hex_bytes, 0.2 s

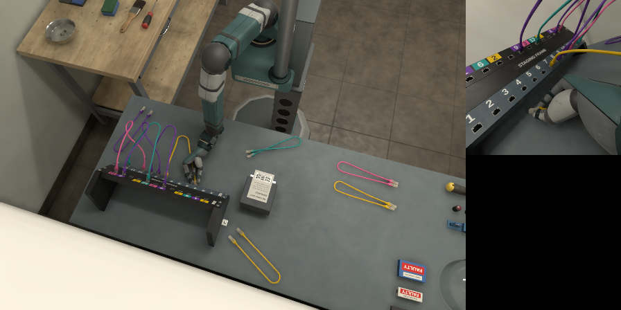R -220 1240 395, 14 35 -93, -99 1 -15, 0, tips 16 35 125, 16 57 126, 6 44 71. Base. Camera 2090, -5 93 38, 100 5 0

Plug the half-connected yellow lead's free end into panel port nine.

80C80577B7E17EE821FFF8008008008008008007FE8057F0800800800
